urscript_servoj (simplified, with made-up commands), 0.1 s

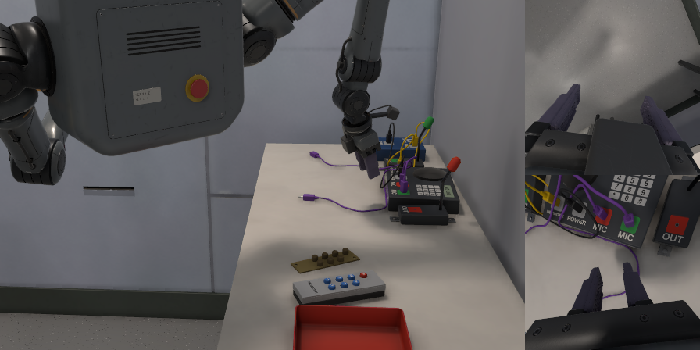R joints 33 138 -114 138 -6 -29 -2, 8 -588 884, 6 -39 -92, -95 26 -17, 33. L joints 36 -16 -33 75 17 -114 20, 532 -55 900, 0 0 -100, 0 -100 0, 94. Torso joints 396. Base. Camera -1034 486 1416, 76 -55 -35, -59 -81 -1
right: servoj([0.5808, 2.4035, -1.9844, 2.4077, -0.0969, -0.5015, -0.0361])
right: rq_move(166)
left: servoj([0.6235, -0.2837, -0.5680, 1.3121, 0.3012, -1.9966, 0.3418])
left: rq_move(0)
set_torso([0.396])
set_base([0.000, 0.000, 0.0000])

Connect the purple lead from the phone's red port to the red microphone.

right: servoj([0.5755, 2.4429, -1.9232, 2.3737, -0.1466, -0.2616, 0.0226])
left: servoj([0.6244, -0.2837, -0.5679, 1.3130, 0.3011, -1.9983, 0.3418])
set_base([0.000, 0.000, -0.0003])
